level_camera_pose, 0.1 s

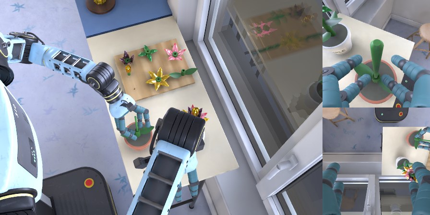R 36 808 233, 0 100 0, -32 0 95, 112, tips 19 -66 131, 19 66 131, -19 66 131, -19 -66 131. L -73 1130 455, 50 71 -50, -71 0 -71, 45, tips 19 31 131, 19 -30 131, -19 -17 131, -19 17 130. Base. Camera 1263, 0 90 43, 100 0 0
R509702308500600500468500595112t500500500i500500500m500500500r500500500 L482783364550571450429500429045t500500500i500500500m500500500r500500500 B500500500

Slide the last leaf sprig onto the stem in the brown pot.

L477775371551571452432500427041t500498500i500501500m500489500r500511501
